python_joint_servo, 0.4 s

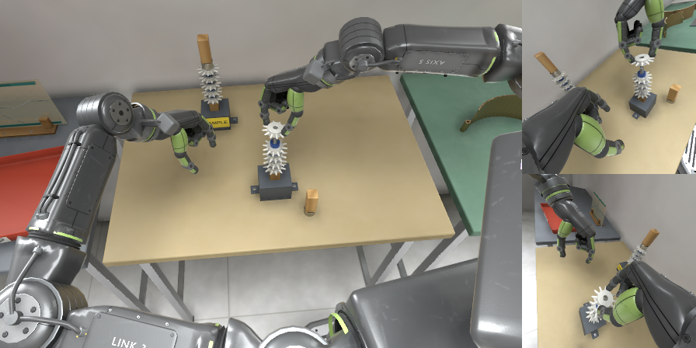R joints 110 14 -93 88 -80 54 -135, 471 124 233, -20 25 -95, 79 61 -1, 17, tips 15 25 125, 15 70 125, 7 44 73, -9 40 65, -22 40 58. L joints 96 69 -83 93 119 -69 -9, 474 278 184, -21 -26 -94, -77 63 -1, 38, tips 15 -10 125, 15 -83 126, 6 -43 74, -10 -40 66, -21 -39 60. Torso joints 326. Base. Camera -2 261 767, 56 -12 -82, -24 -97 -2
right.servo_j([1.923, 0.249, -1.617, 1.528, -1.403, 0.934, -2.357])
right.gripper.move(0.017)
right.move_thumb(0.015, 0.025, 0.125)
right.move_index(0.015, 0.070, 0.125)
right.move_middle(0.007, 0.044, 0.073)
right.move_ring(-0.009, 0.040, 0.065)
right.move_little(-0.022, 0.040, 0.058)
left.servo_j([1.681, 1.197, -1.457, 1.631, 2.070, -1.210, -0.165])
left.gripper.move(0.038)
left.move_thumb(0.015, -0.010, 0.125)
left.move_index(0.015, -0.083, 0.126)
left.move_middle(0.006, -0.043, 0.074)
left.move_ring(-0.010, -0.040, 0.066)
left.move_little(-0.021, -0.039, 0.060)
torso.move(0.326)
base.move(0.000, 0.000, 0.000)

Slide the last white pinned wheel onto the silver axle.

right.servo_j([1.888, 0.256, -1.644, 1.557, -1.449, 0.894, -2.335])
right.gripper.move(0.015)
right.move_thumb(0.015, 0.026, 0.124)
right.move_index(0.015, 0.067, 0.125)
right.move_middle(0.007, 0.044, 0.072)
right.move_little(-0.021, 0.040, 0.058)
left.move_index(0.015, -0.084, 0.126)
left.move_little(-0.021, -0.040, 0.060)
